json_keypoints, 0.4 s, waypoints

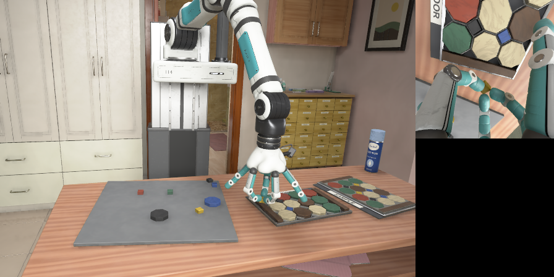R 625 202 50, 0 -1 -100, 91 -42 0, 15, tips 0 -15 132, 104 -34 137, 10 12 133, -10 12 133, -106 -35 135. Base. Camera 1347 -52 412, -96 13 -26, 13 99 4
{"arm": {"points": [625.1, 202.7, 170.2, 608.7, 209.3, 50.2, 640.4, 194.5, 50.2], "thumb": [0.0, -14.9, 132.1], "index": [104.0, -33.8, 136.8], "middle": [9.9, 12.1, 133.2], "ring": [-10.0, 12.4, 132.6], "little": [-106.0, -34.8, 135.3]}, "base": [0.0, 0.0, 0.000]}

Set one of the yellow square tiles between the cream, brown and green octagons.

{"arm": {"points": [608.4, 298.8, 169.1, 594.0, 306.2, 49.1, 621.9, 291.2, 49.1], "thumb": [0.0, -13.5, 131.4], "index": [103.1, -33.6, 136.9], "middle": [8.9, 11.1, 131.2], "ring": [-9.1, 10.8, 130.8], "little": [-106.0, -34.9, 135.5]}, "base": [-0.1, 0.0, 0.000]}
